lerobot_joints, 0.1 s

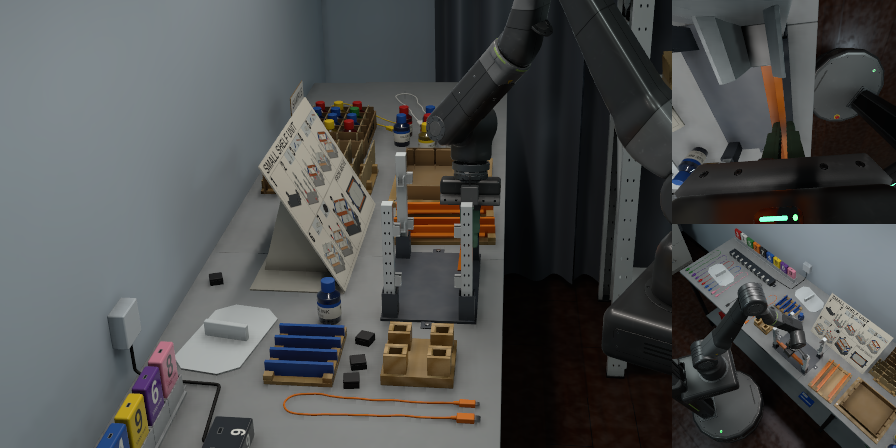R joints 0 47 93 15 47 51, 500 -23 101, -10 19 -98, -89 -46 0, 7. Torso joints 526. Base. Camera -358 1453 936, 57 -71 -42, -80 -60 -5
{"j1.pos": 0.3, "j2.pos": 46.6, "j3.pos": 93.2, "j4.pos": 14.9, "j5.pos": 46.7, "j6.pos": 51.4, "grip.pos": 6, "t1.pos": 526.1, "forward.pos": 0.0, "left.pos": 0.0, "turn_left.pos": 0.0}

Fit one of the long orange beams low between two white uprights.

{"j1.pos": 0.3, "j2.pos": 46.9, "j3.pos": 93.2, "j4.pos": 14.9, "j5.pos": 46.4, "j6.pos": 51.2, "grip.pos": 0, "t1.pos": 526.1, "forward.pos": 0.0, "left.pos": 0.0, "turn_left.pos": 0.0}
